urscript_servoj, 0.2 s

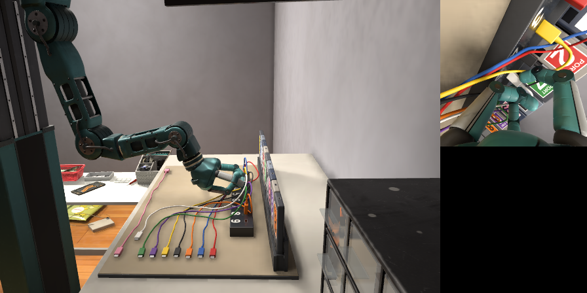R joints -1 9 95 2 -79 -10, 606 30 53, 90 15 -42, 40 12 91, 26, tips 0 30 107, 17 10 137, -14 8 137. Torso joints 731. Base. Camera 759 -858 436, -23 93 -27, 97 24 -3
servoj([-0.0144, 0.1501, 1.6653, 0.0276, -1.3719, -0.1809])
rq_move(209)
set_thumb([0.000, 0.030, 0.107])
set_index([0.017, 0.010, 0.137])
set_middle([-0.014, 0.008, 0.137])
set_torso([0.731])
set_base([0.000, 0.000, 0.0000])

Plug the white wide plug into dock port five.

servoj([-0.0164, 0.1576, 1.6378, 0.0212, -1.3739, -0.1826])
rq_move(235)
set_index([-0.005, -0.003, 0.120])
set_middle([0.007, -0.004, 0.119])
set_base([0.000, 0.000, -0.0001])
